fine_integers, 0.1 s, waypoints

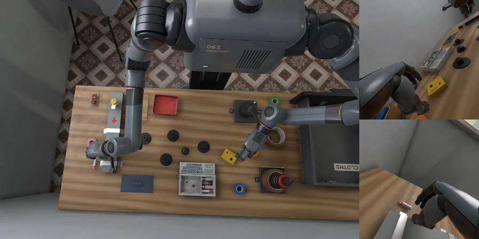R 395 -509 62, 15 -14 -98, -12 -98 13, 24, tips 17 26 124, 25 67 124, 6 67 125, -13 40 66. L 336 141 73, 34 -14 -93, -80 48 -37, 58, tips 17 -10 123, 27 -84 125, 6 -84 125, -13 -40 67. Base. Camera 449 -138 1129, -22 -1 -97, -5 100 0
39451,-50923,6183,29909,-1693,2389,2380,1662,2650,12378,2531,6673,12450,560,6687,12451,-1311,4017,6636,33614,14057,7260,-14269,24975,-4385,5761,1653,-961,12335,2689,-8351,12501,560,-8393,12480,-1309,-4000,6654,0,0,0

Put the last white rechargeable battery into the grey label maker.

39516,-50896,6194,29905,-1676,2392,2424,1655,2655,12381,2510,6691,12460,560,6728,12490,-1330,4015,6647,33588,14100,7158,-14352,24887,-4372,5738,1685,-896,12360,2645,-8361,12497,560,-8398,12476,-1325,-3999,6619,2,0,-4
